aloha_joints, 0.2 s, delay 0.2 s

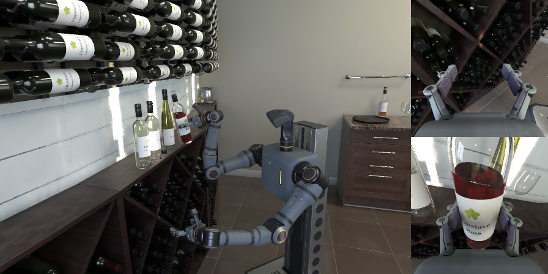R joints 71 11 120 -41 -115 -16, 473 -418 1227, 63 -74 -24, -71 -67 19, 72. L joints 43 0 65 73 -85 -69, 654 -2 849, 17 -95 -26, -98 -18 0, 95. Torso joints 509. Camera 1025 1054 1568, -42 -87 -26, -90 44 -4
[0.756, -0.002, 1.140, 1.266, -1.486, -1.210, 0.90, 1.239, 0.195, 2.099, -0.718, -2.009, -0.287, 0.68, 0.509]

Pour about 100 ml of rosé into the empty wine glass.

[0.754, -0.001, 1.143, 1.267, -1.486, -1.209, 0.90, 1.289, 0.228, 1.998, -1.080, -1.964, -0.426, 0.59, 0.509]
